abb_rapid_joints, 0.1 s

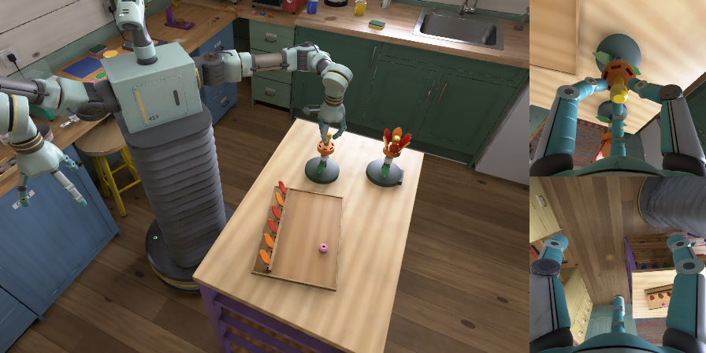R joints -17 128 31 111 -85 103 94, 377 -351 347, 0 0 -100, 0 100 0, 142, tips 0 -82 147, 71 41 147, -71 41 147. L joints 84 79 -71 100 -136 129 157, 406 503 196, 0 1 -100, -100 -5 0, 34, tips 0 25 146, 21 -12 146, -21 -13 147. Torso joints 407. Base. Camera 1126 -170 991, -60 34 -73, 49 87 0
T_ROB_R: MoveAbsJ [-16.9,127.8,31.0,111.5,-85.2,102.6,93.9], vmax, fine, tool0;
T_ROB_R: g_MoveTo 142.1;
T_ROB_R: Set_thumb [0.0,-81.8,146.7];
T_ROB_R: Set_index [70.7,40.8,146.7];
T_ROB_R: Set_middle [-70.7,40.8,146.7];
T_ROB_L: MoveAbsJ [84.3,79.0,-71.4,99.9,-135.8,129.2,157.1], vmax, fine, tool0;
T_ROB_L: g_MoveTo 33.7;
T_ROB_L: Set_thumb [0.0,25.3,146.4];
T_ROB_L: Set_index [21.0,-12.5,146.2];
T_ROB_L: Set_middle [-21.5,-12.7,146.6];
Set_torso [406.6];
Set_base [0.0,0.0,0.0];

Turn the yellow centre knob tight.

T_ROB_L: MoveAbsJ [83.5,79.0,-70.4,99.9,-136.0,129.4,164.1], vmax, fine, tool0;
T_ROB_L: g_MoveTo 34.1;
T_ROB_L: Set_thumb [0.0,24.5,146.5];
T_ROB_L: Set_index [21.1,-12.4,146.1];
T_ROB_L: Set_middle [-21.3,-12.8,146.6];
Set_base [-0.1,0.1,0.0];
